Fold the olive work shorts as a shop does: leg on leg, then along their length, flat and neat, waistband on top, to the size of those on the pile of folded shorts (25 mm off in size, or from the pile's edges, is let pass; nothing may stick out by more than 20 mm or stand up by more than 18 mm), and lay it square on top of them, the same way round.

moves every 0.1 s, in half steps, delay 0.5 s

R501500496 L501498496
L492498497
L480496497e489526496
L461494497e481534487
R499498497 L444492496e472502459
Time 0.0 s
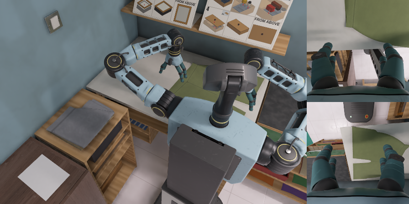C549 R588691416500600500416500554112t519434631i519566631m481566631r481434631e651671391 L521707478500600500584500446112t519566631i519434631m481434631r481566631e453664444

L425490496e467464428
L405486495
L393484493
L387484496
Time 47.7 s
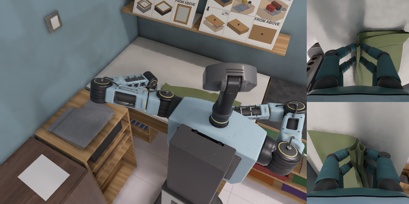C549 R585762432526589538450546427000t519491629i519508628m481509629r481492629e644695397 L497761478515596522555474579002t519510629i519492629m481492629r481509629e439676417

hold
hold
R497500495495500503500 L497498495497500503500
R495498490491500508500t500513493i500480489m500479488r500522487 L495496490492500506500t500486493i500521489m500521488r500478488
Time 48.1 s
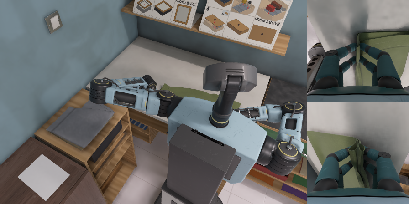C549 R585764431526588539450547427000t519491629i519508628m481509629r481492629e643696397 L496764476515596522555474579002t519510629i519492629m481492629r481509629e439676416

R494498487484500511500t500502498i500495497m500493496r500507496 L493496489489500509500t500496498i500507497m500507496r500492496
R492498485478500516500t500492502i500508502m500507502r500493501 L493496489487500508500t500507501i500493501m500492501r500507501
R491500482472500520500t500481502i500521503m500519502r500480502 L493498489484500509500t500514502i500484502m500484502r500515502
R489498482470500521500t500487503i500515503m500514503r500485503 L494498487484500511500t500511502i500487502m500487502r500513502
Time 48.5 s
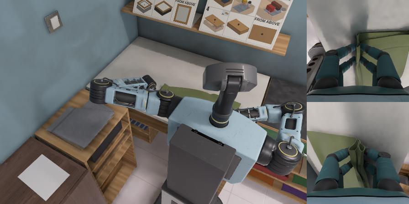C549 R585764431526589538450546427000t519491629i519508628m481509629r481492629e643696397 L496764476515597521555474580002t519510629i519492629m481492629r481509629e439676416

R487496481470500521500t500483500i500519501m500519501r500481501 L494498485483500513500t500514501i500484501m500484501r500516501
R488496479472500520500t500495500i500506500m500506500r500494500 L494496485485500512500t500505500i500493501m500493501r500507501
R488496479473500518500t500487500i500514500m500514500r500485500 L494496487486500510500t500509500i500490500m500490500r500510500
R488494479475500517500t500495500i500505500m500505500r500494500 L494496487486500510500t500505500i500495500m500495500r500506500
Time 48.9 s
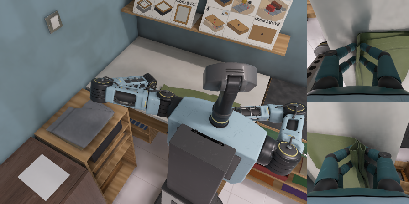C549 R583764428518595527447532422016t519483630i519515630m481515630r481485630e646697395 L494764474510599513556484581015t519516630i519486630m481486630r481514630e439676419

R491494484480500514500t500486500i500515500m500515500r500485500 L494496487487500508500t500508500i500492500m500492500r500508500
R494492487484500511500 L495496490489500507500t500505500
R497496491489500507500
L499498496497500503500
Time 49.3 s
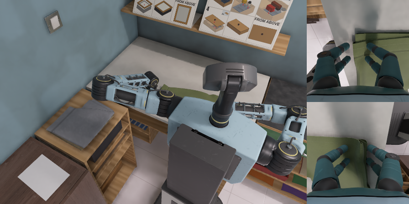C549 R580764425506599509444511418046t519468631i519531631m481531631r481469631e648699393 L493763472503600504557495582040t519528631i519472631m481472631r481528631e440677422

R499498497499500502500
hold
hold
R501488498t500499500i500501500m500501500r500499500 L501488498503498499500r500501500
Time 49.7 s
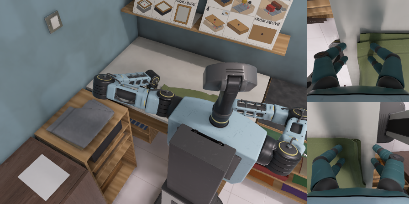C549 R579763422499600498444498417072t519455631i519544631m481544631r481456631e649700392 L492763470499600497557503582054t519535631i519465631m481465631r481535631e441677425

R503474497503502499500t500497500i500503500m500503500r500497500 L501476498t500502500i500498500m500498500r500502500
R503458499503504497500 L503462497505496497500
R503450499505506497500t500497500i500503500m500503500r500497500 L506452496505494497500t500504500i500496500m500496500r500504500
R503448503505514497500 L508448496505488497500
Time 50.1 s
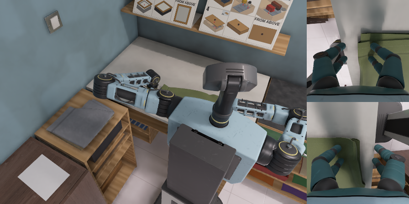C549 R579763422498600497444497417074t519455631i519545631m481545631r481455631e649700392 L492763470498600496557504582055t519536631i519465631m481465631r481535631e441677425

R506452506503522499500t500498500i500503500m500502500r500497500 L511450498505482497500t500504500i500495500m500495500r500505500e496504482
R508456513500530500500i500502500m500502500r500498500 L516454497503476499500
R509458518500532500500t500498500i500502500m500503500r500497500 L520458496500474500500t500504500i500495500m500495500r500505500
R511460523500532500500i500502500m500502500r500498500 L523460495500472500500
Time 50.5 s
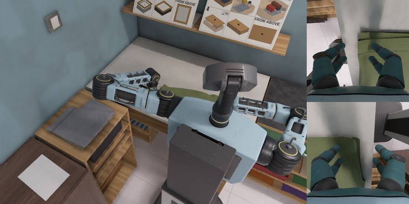C549 R579757422499600499442499418080t519452631i519548631m481548631r481452631e649697392 L492757470499600499555502584059t519538631i519463631m481463631r481537631e440676422

R513462525500532500500t500498500i500503500m500503500r500498500 L527462494500472500500t500505500i500495500m500495500r500505500
R515466530500534500500i500502500m500502500r500498500 L530464493500472500500
R518468535500534500500t500498500i500502500m500502500r500498500 L533466490500472500500t500505500i500495500m500495500r500505500
R519470542500532500500r500498500 L537470489500470500500
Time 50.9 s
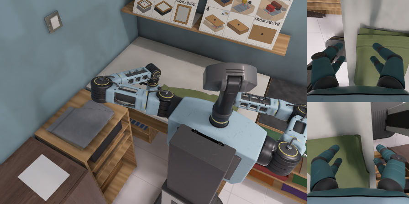C549 R580749425500600500430500429084t519450631i519550631m481550631r481450631e650694393 L494749470500600501543499590068t519542631i519458631m481458631r481542631e439676420

R521472545500532500500t500497500i500503500m500502500r500497500 L541472491498470499500t500504500i500495500m500495500r500505500
R523476550500532500500m500502500 L544474489498470499500i500497500
R526478555503534499500t500498500i500503500m500503500r500497500e490484509 L546476488500472500500t500504500i500496500m500495500r500505500
R528482562503532499500e485482514 L551480487501472498500m500497500r500503500
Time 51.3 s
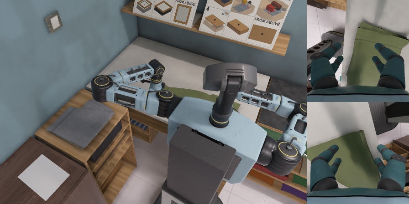C549 R583742431500600500415500447089t519447631i519552631m481552631r481448631e649692393 L500742469500600501525499597079t519548631i519452631m481453631r481547631e440677422

R529484565502532501500t500498500i500502500m500503500r500498500e482486515 L553482486501472498500t500504500i500495500m500496500r500504500
R531486570502532501500e480488516 L558486486501472498500
R531488572502532501500t500498500i500502500r500498500 L558488486500472500500t500504500i500496500m500496500r500504500
R530492567503530499500 L555490487500476500500
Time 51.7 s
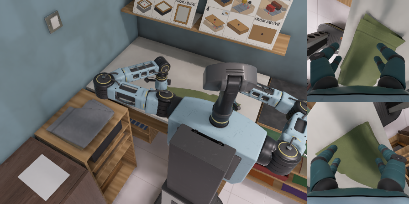C549 R587738440500600499407500463094t519445631i519555632m481554631r481445631e648689395 L507738468499600500508500600086t519551631i519449631m481449631r481551631e442679429

R526494560503524499500m500501500 L549494487498478499500i500498500m500497500r500503500
R520496547503518499500 L539496490499484497500
R516496533503514499500 L528498491501488498500
R509498518
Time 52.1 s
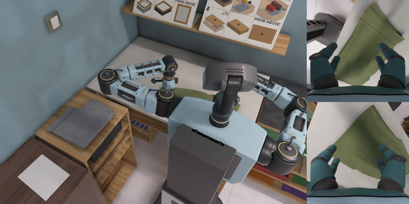C549 R592735452500600499402499482098t519443631i519557631m481557631r481443631e645687397 L517735466500600501491499600095t519556632i519444631m481445631r481555631e446681438

hold
L503498497
hold
hold
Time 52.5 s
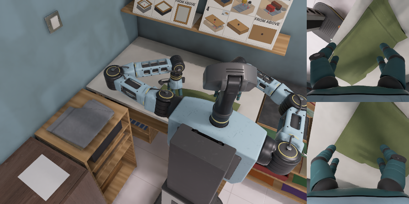C549 R596735462500600499400500495100t519442631i519558631m481558631r481442631e640686400 L524735465500600500480500598099t519558631i519442631m481442631r481558631e450683445

hold
hold
R503498497
L503498497 B500500501
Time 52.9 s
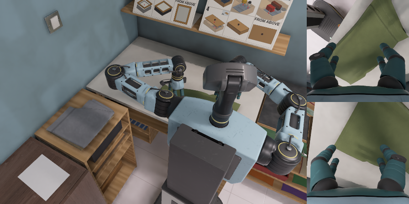C549 R596735463500600500400500496100t519442631i519558631m481558631r481442631e640686401 L525735464500600501479499598099t519558631i519442631m481442631r481558631e451683446

R506498496500502500500 L505500497 B500501503
R508500494 L509500499500502500500 B500501504
R511500493500502500500 L511500499 B500501505
R516500491500504500500 L515498499500504500500 B499501506
R518498489 L518498498 B499502507
R522498486500504500500 L520498496500504500500 B499502509
R522498486500504500500 L523498499500504500500 B500502510
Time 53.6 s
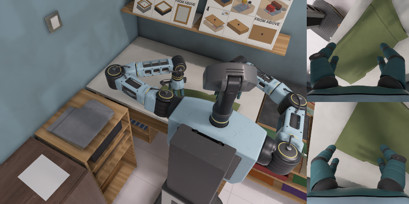C549 R596735463500600500400500496100t519442631i519558631m481558631r481442631e640686401 L525735464500600501478499598099t519558631i519442631m481442631r481558631e451683446

R526500486500506500500 L527498501500506500500 B500502511
R530500485500506500500 L529498501500506500500 B499503512
R533500484500508500500 L532500500500508500500 B499503513
R532498481500508500500 L532498498500508500500 B499503514
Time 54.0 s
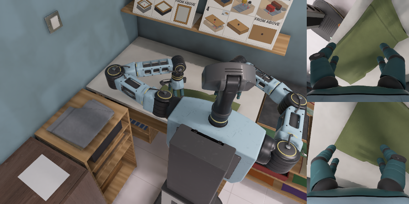C549 R596735463500600500400500496100t519442631i519558631m481558631r481442631e641686402 L525735464500600500478500598099t519558631i519442631m481442631r481558631e450684447

R536498480500508500500 L537498498500508500500 B499503516
R539498479500508500500e531494477 L540498499500508500500 B499503517
R541500478500508500500 L542500499503508499500 B499504517
R543500479500508500500 L544500500503510499500 B499504518
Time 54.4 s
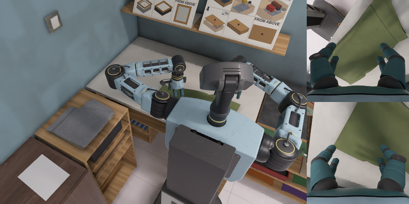C549 R596735463500600500400500496100t519442631i519558631m481558631r481442631e642687403 L525735465500600500478500598099t519558631i519442631m481442631r481558631e450685449

R544498477500510500500 L544500500501510498500 B499504519
R546498475499510502500 L548498501500510500500 B498504520
R549498474497510501500 L551498500500510500500e545500536 B498505520
R551500473498510499500 L551498500500510500500e549504536 B499505521
